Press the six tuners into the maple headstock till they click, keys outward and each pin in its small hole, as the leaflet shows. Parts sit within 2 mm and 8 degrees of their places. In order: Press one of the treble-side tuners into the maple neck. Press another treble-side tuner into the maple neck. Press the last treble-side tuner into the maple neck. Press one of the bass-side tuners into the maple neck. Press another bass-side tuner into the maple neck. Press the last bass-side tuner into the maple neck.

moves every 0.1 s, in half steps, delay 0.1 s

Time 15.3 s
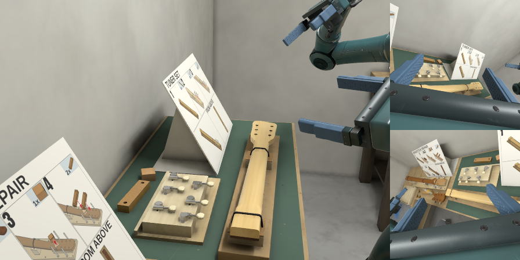C521 R560534501429549449469543585110e604560581 L546546402431506572565461565110e620608369

hold
B500499500
B500496500
B501493501
B501489501
B501485502
B501481502
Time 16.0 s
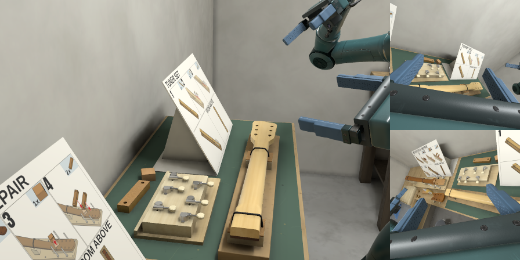C521 R561534504429549449469543585110e605560585 L547546405431506572565461565110e621608374

B501478502
B501476503
B502473503
B502471503
B502468503
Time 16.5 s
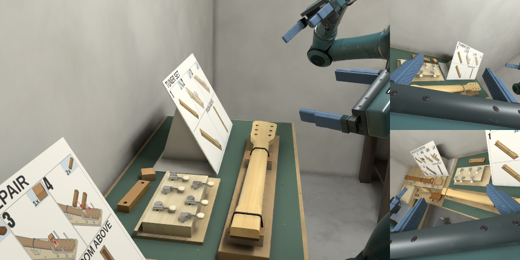C521 R563534516430549449468543585110e606560599 L550546417430506571564461566110e624608387

B502466504
B503464504
B503463504
B503462504
B502462504
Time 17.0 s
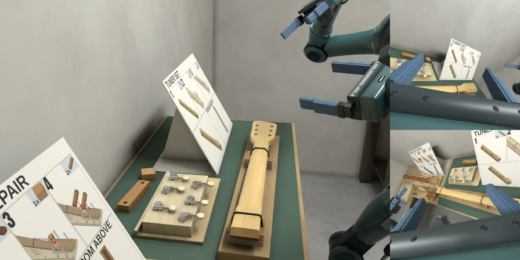C521 R566534534431549448467543584110e608560617 L554546435429506570563461567110e629609406

B502462504
B503462504
B503462505
B502463504
B502465504
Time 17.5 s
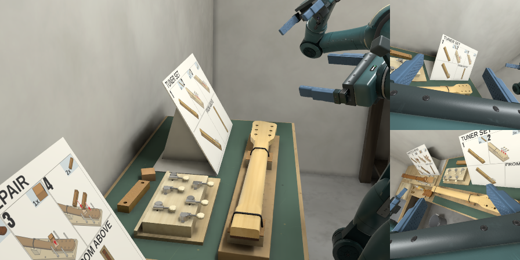C521 R568534553431549446465543583110e609560637 L558546454428507569562461568110e634609426

B502466504
B502468504
B502470503
B502472503
B502475503
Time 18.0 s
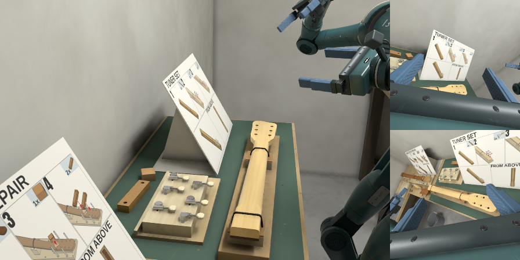C521 R571534570432549445464543583110e610560654 L562546470427506568561461569110e637609443

B502478502
B501481502
B501485502
B501488501
B501492500
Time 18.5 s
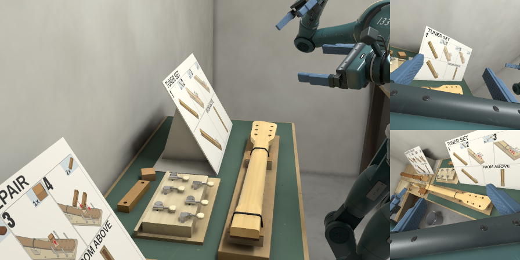C521 R572534579433549445464543583110e610560663 L564546480427506568561461569110e639608452

B500496500
hold
hold
hold
hold
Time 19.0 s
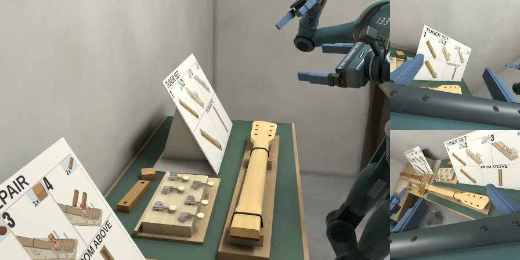C521 R572534581433549445464543583110e610560664 L564546481427506568561461569110e639608453

hold
hold
L490508496496498496460
L474520492491498492460
L455536484486496486460
L436552477479492479460
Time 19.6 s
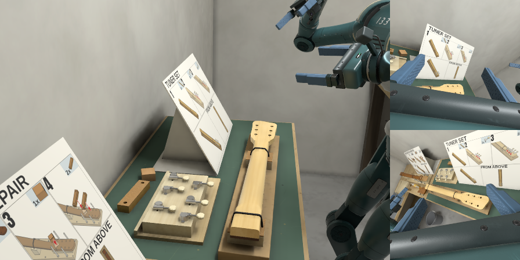C521 R572534581433549445464543583110e610560664 L560549480426513566558462572097e638606449

L422564471473490473460
L412572467469488469460
L406576464467488468460
L406576461467488468466
L408574463467488468500
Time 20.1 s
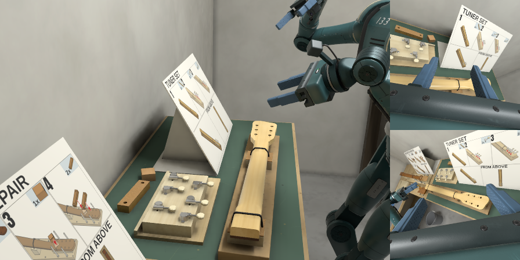C521 R572534581433549445464543583110e610560664 L537568472429549551542470586052e629590433

L409572464467488468500
L420564467469488472500
L432554470474490478500e439428482
L437550470476490479500e432464506
L433552468476490479500e420498531
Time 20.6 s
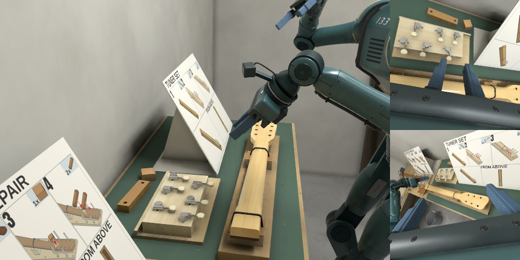C521 R572534581433549445464543583110e610560664 L516585463443577528527486595031e611570426

L428556471477490478500
L429556475481492482500
L435554478484496487500
L447548482490498493500
L457540489
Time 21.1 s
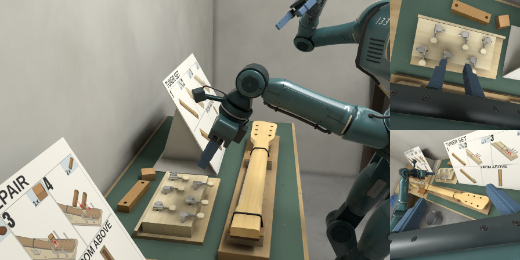C521 R572534581433549445464543583110e610560664 L498600455456589510519499598031e592573438

L470530493
L482520496
L490508499
hold
hold
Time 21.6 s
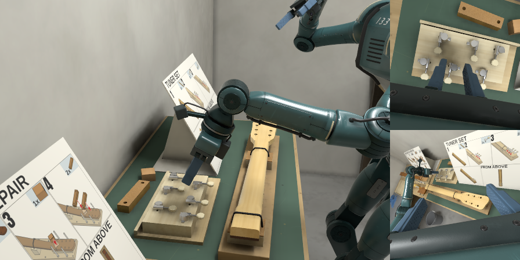C521 R572534581433549445464543583110e610560664 L492606454456589509519500598031e589574441

L499512501
L499524501500498500500
L500534503
L500540503
L500540503
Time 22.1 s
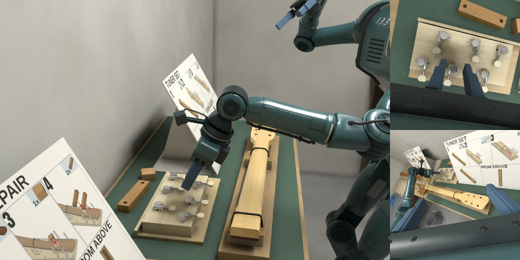C521 R572534581433549445464543583110e610561664 L492612454456589508518500598031e590577442

L499534501
L499526501499500501500
L500518500499500501497
L500510500
L500506500500500500497
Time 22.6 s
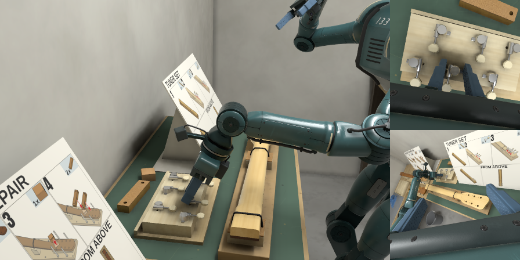C521 R572534581433549445464543583110e610560664 L492619454455589508518500598028e591579443

hold
L500500500500500500497
hold
L500500500500500500497
hold
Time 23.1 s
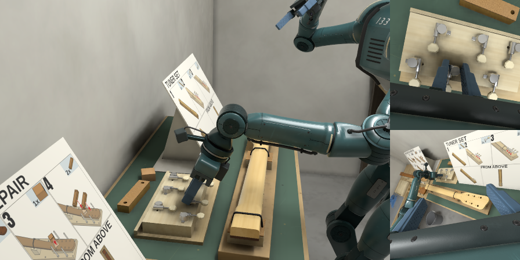C521 R572534581433549445464543583110e610561664 L492620454455589508518500598022e591579443

L500500500500500500497
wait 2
L500490500
L500474500
L501452501
L503438506500504500500
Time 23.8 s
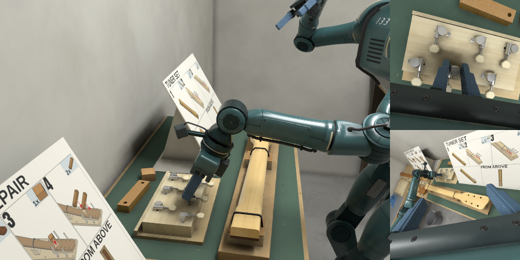C521 R572534581433549445464543583110e610561664 L492614455455589508518500598022e591577442

L510434521500518500500
L519438541501534499500e494488497
L532452568500552497500
L542464589500568500500
L551476600500580500500
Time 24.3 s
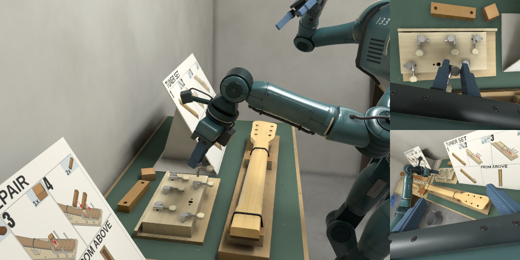C521 R572534581433549445464543583110e610561664 L499600469462589524553500585022e590574441

L553486603501584499500
L553492605501586499500
L555496604501586499500
L556498603501584499500
L556500600500584500500e467510548
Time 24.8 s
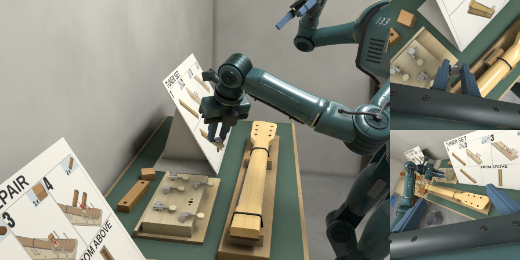C521 R572534581433549445464543583110e610560664 L513597497491589544598500521022e584574447

L558500598500584500500
L556500597501584499500e459488547
L555500596501584499500e455464540
L555500593501584499500e454450542
L555498590501584499500e454456556
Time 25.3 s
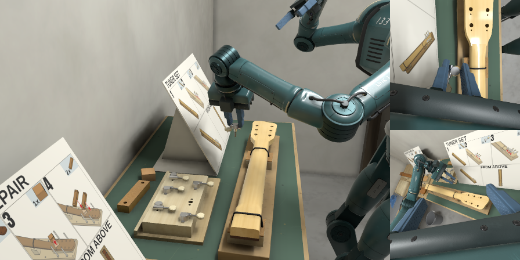C521 R572534581433549445464543583110e610560664 L529597524525589537583500444022e572569460

L553498589501584499500e454454567
L553500589500584500500e454446578
L552500587500584500500e460438587
L548500586500582500500e469444598
L543502582501578499500e480448601
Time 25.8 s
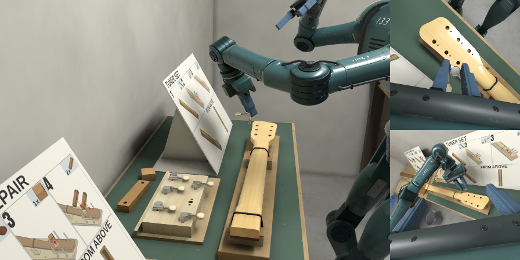C521 R572534581433549445464543583110e610560664 L543597548545589508518500402022e561555482

L536508566501564499500e490462588
L526514548501548501500e496472567
L514516528501528501500e499484541
L506512514500512500500e502500521
L501508504e501506507
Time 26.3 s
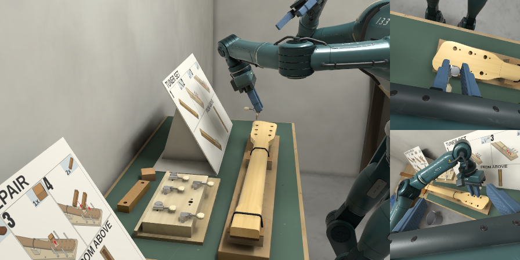C521 R572534581433549445464543583110e610560664 L549600560544589490479500402022e560548499

hold
hold
hold
L501504501501500501490
L503510503501500504490
L503512503501500504490
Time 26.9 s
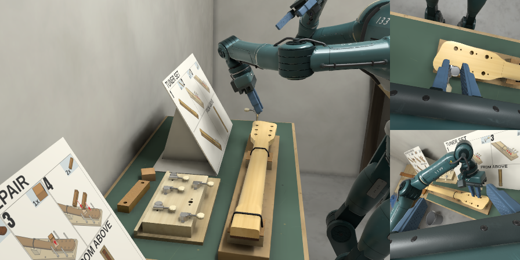C521 R572534581433549445464543583110e610560664 L549601560544589491479500402022e560549498

L501514501
L501518501
L500524500
L500526500
L500526500
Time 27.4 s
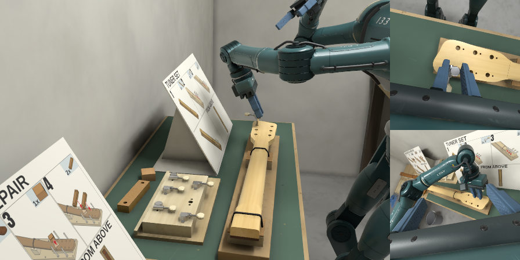C521 R572534581433549445464543583110e610560664 L549607560543590491479500402022e560552498

L500524500
L500520500
L503520500
L503518500
L506522500
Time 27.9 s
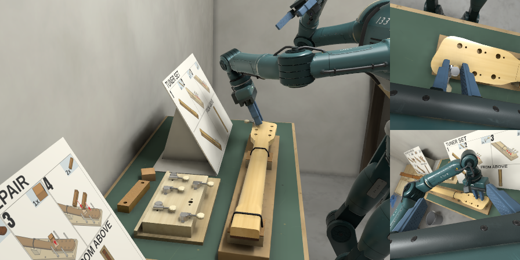C521 R572534581433549445464543583110e610560664 L549611560542590491479500402022e560554499

L506528500
hold
L507526499500500497500
L504516499
L503508500
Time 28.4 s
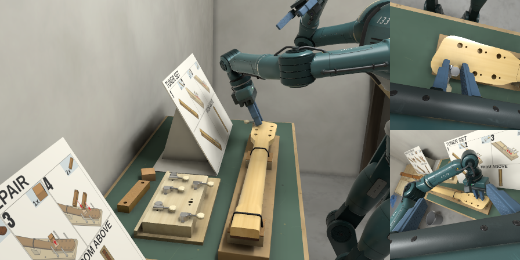C521 R572534581433549445464543583110e610561664 L549612560542590491479500402021e560554499

L503502500
L501498501
hold
L501496501
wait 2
L500496500500500500510
hold
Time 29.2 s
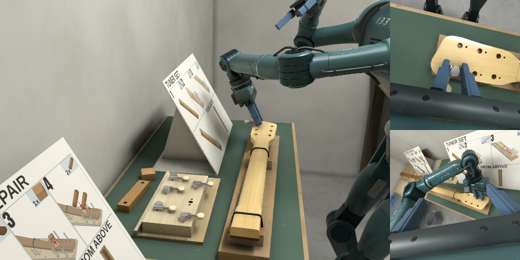C521 R572534581433549445464543583110e610560664 L549612560543590491479500402021e560554499

L500498500
hold
L500498500
L501488499
L500476497500496500500
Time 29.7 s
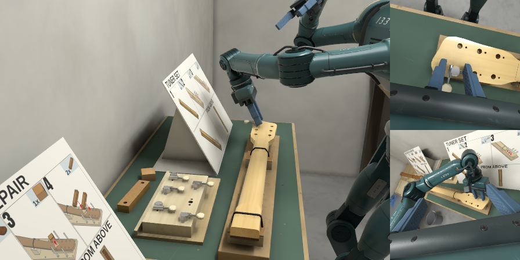C521 R572534581433549445464543583110e610560664 L549610560543590491479500402031e560553499

L499468493500490500500
L497468480500478500500
L494474466500460500500
L494482452501444499500
L494492441500432497500
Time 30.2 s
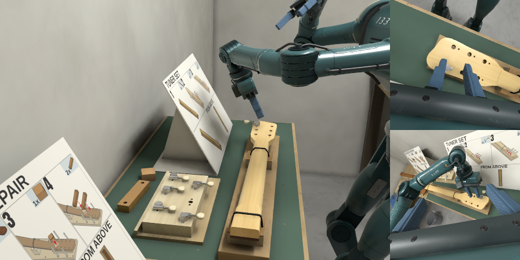C521 R572534581433549445464543583110e610560664 L548603553543590504508501400031e560551485

L494500435500424497500
L494500432500422497500e534498382
L492500431500422497500e543494388
L491500432501422499500e553492392
L485500432501422499500
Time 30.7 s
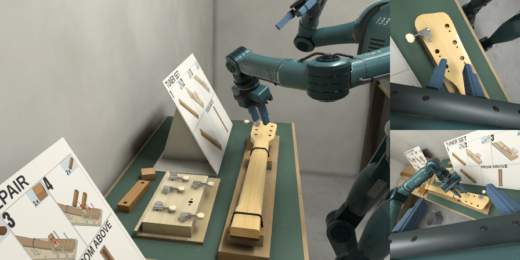C521 R572534581433549445464543583110e610560664 L546602535531589534573501431031e570550454

L479500432500422497500
L470500434500422497500
L461502434500422500500
L450502434500422500500
L438500434500422500500
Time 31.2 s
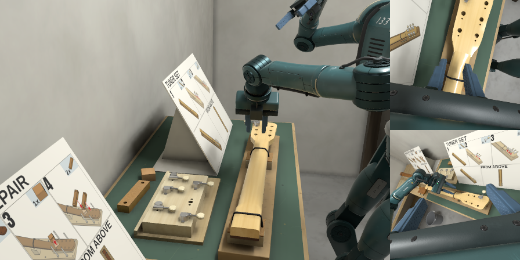C521 R572534581433549445464543583110e610561664 L537602516500589547600500499031e586549435

L426500436500422500500
L416502437500422500500
L409506439501424501500
L400508442501426501500
L395512445500428500500e473498522
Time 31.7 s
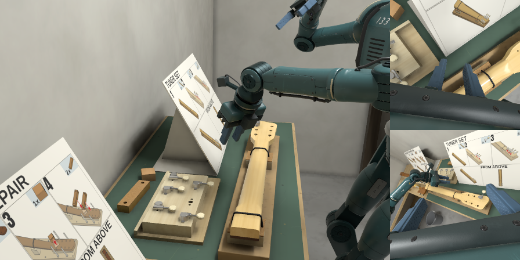C521 R572534581433549445464543583110e610560664 L514603499469588536576500565031e589548433

L391516449499432501500e462500533
L392518453499436501500e457506541
L398524456499440501500e450508551
L413526463499450501500
L436528474499462501500
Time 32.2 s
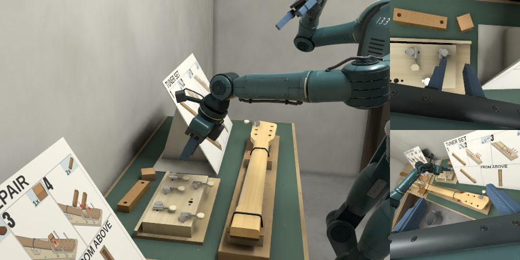C521 R572534581433549445464543583110e610560664 L486609486454588514528499596031e577550444

L462528485499476501500
L483520495
L494512500499498501500
L499506501
hold
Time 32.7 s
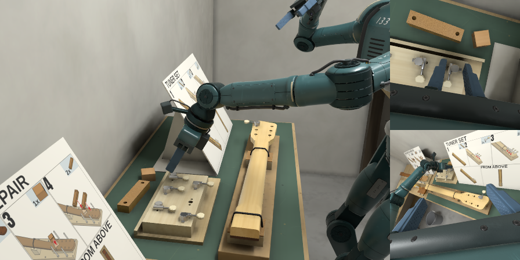C521 R572534581433549445464543583110e610560664 L481613484452587508517500598031e574552448

hold
L499508501
L499516501
L499522501
L500522503500502500500
